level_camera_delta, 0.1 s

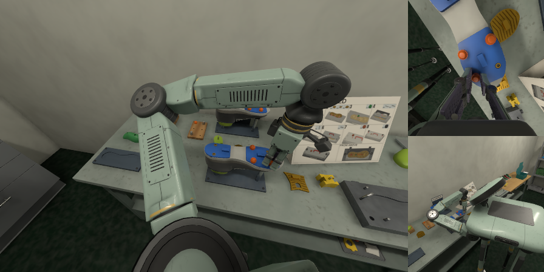R 217 359 250, 0 100 0, 63 0 77, 17. Base. Head -12 45. Camera 1350, 0 71 71, 100 0 0

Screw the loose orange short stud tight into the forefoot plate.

R500500499499557500483 B500500500 E499500
